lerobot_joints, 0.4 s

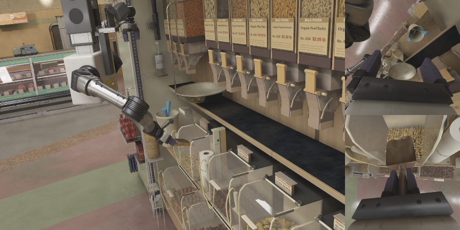R joints 73 29 -128 111 -6 -44 -79, 438 -51 255, 54 48 -69, 64 -77 -3, 21. L joints 47 133 -1 129 148 -107 -1, 149 380 831, -1 0 -100, 49 87 0, 94. Torso joints 673. Base. Camera 801 -1729 995, -19 93 -32, 98 16 -10
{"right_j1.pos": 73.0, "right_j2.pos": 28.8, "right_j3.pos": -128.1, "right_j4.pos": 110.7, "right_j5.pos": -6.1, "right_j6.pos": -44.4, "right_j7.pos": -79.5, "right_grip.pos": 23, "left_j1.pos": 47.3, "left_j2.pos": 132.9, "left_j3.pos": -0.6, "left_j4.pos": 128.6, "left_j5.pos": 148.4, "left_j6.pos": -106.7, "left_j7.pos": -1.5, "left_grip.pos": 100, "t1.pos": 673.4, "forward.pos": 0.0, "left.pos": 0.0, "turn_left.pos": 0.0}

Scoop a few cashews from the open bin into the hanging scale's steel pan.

{"right_j1.pos": 72.4, "right_j2.pos": 15.2, "right_j3.pos": -126.3, "right_j4.pos": 95.8, "right_j5.pos": 15.5, "right_j6.pos": -46.5, "right_j7.pos": -81.1, "right_grip.pos": 0, "left_j1.pos": 47.3, "left_j2.pos": 132.9, "left_j3.pos": -0.6, "left_j4.pos": 128.7, "left_j5.pos": 148.3, "left_j6.pos": -106.7, "left_j7.pos": -1.5, "left_grip.pos": 100, "t1.pos": 673.7, "forward.pos": 0.1, "left.pos": -0.2, "turn_left.pos": 0.0}
